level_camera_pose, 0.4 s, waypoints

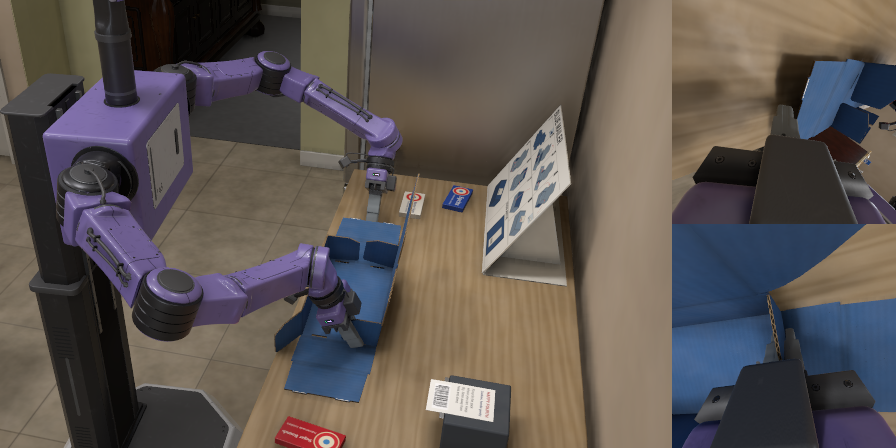R 68 1011 1157, 44 90 7, -17 15 -97, 7. L 116 986 1568, -12 82 -56, -16 -57 -80, 0. Base. Camera 1031, 2 54 84, 100 -3 0
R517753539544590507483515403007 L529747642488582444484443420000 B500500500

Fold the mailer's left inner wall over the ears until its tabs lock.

R517754539543590500483508402000 L528744634488582444484443419000
